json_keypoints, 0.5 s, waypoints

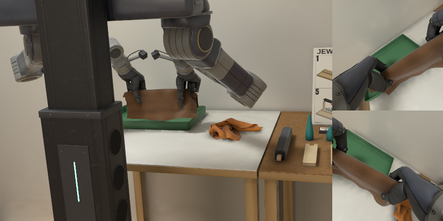R 553 -32 897, -3 13 -99, 100 -3 -4, 16, tips 15 24 125, 24 56 125, 4 55 127, -10 43 56, -22 42 51. L 559 139 898, -4 -13 -99, -100 4 4, 0, tips 16 -35 124, 24 -52 126, 6 -48 123, -10 -43 55, -22 -42 51. Base. Camera -1073 -563 1281, 91 34 -24, 33 -94 -7
{"right": {"points": [557.1, -48.2, 1016.3, 534.9, -31.8, 898.1, 571.0, -32.7, 896.7], "thumb": [14.5, 24.3, 125.0], "index": [23.6, 56.3, 125.1], "middle": [4.4, 54.6, 126.9], "ring": [-10.5, 43.4, 55.7], "little": [-22.0, 41.6, 51.1]}, "left": {"points": [563.8, 154.8, 1017.3, 548.6, 139.6, 898.8, 569.0, 138.8, 898.0], "thumb": [15.6, -34.6, 123.7], "index": [23.9, -52.1, 125.7], "middle": [5.8, -47.9, 123.3], "ring": [-10.3, -43.5, 55.5], "little": [-21.9, -41.5, 51.0]}, "base": [0.0, 0.0, 0.000]}

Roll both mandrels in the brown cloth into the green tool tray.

{"right": {"points": [557.3, -48.0, 1016.6, 542.5, -31.9, 898.1, 563.8, -32.4, 897.3], "thumb": [16.8, 48.8, 118.2], "index": [21.8, 47.1, 121.6], "middle": [4.9, 41.5, 120.1], "ring": [-10.7, 43.7, 55.4], "little": [-21.5, 41.6, 51.1]}, "left": {"points": [563.7, 155.0, 1017.8, 548.8, 139.3, 899.3, 568.7, 138.5, 898.6], "thumb": [17.0, -51.9, 117.6], "index": [21.4, -42.1, 121.5], "middle": [5.4, -43.2, 120.4], "ring": [-10.8, -42.7, 55.5], "little": [-21.3, -40.8, 51.4]}, "base": [17.2, -7.7, 0.000]}
